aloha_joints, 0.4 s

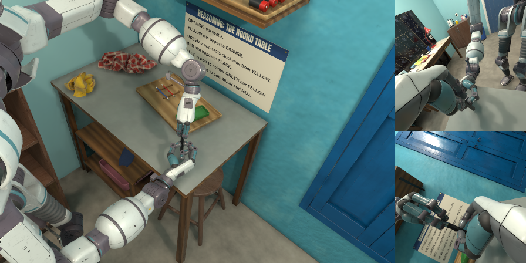R joints 16 10 -42 85 0 20 109, 571 193 106, 13 96 24, 99 -14 2, 0, tips 24 43 134, 27 69 136, 8 56 79. L joints 95 55 -107 102 120 -54 -73, 568 192 174, 0 1 -100, 24 97 1, 0, tips 20 -47 153, 34 -66 155, 9 -67 154. Torso joints 556. Base. Camera 368 -681 1110, 20 67 -72, 98 -20 8
[1.654, 0.954, -1.865, 1.773, 2.091, -0.946, -1.281, 0.00, 0.020, -0.047, 0.153, 0.034, -0.066, 0.155, 0.009, -0.067, 0.154, 0.278, 0.178, -0.734, 1.483, 0.007, 0.344, 1.903, 0.00, 0.024, 0.043, 0.134, 0.027, 0.069, 0.136, 0.008, 0.056, 0.079, 0.556, 0.000, 0.000, 0.000]

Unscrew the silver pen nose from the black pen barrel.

[1.737, 1.062, -2.000, 1.961, 1.723, -0.566, -0.515, 0.00, 0.023, -0.056, 0.151, 0.033, -0.060, 0.153, 0.009, -0.065, 0.153, 0.276, 0.177, -0.733, 1.481, 0.008, 0.344, 1.903, 0.00, 0.025, 0.053, 0.129, 0.029, 0.057, 0.128, 0.008, 0.056, 0.079, 0.556, 0.000, 0.000, 0.000]
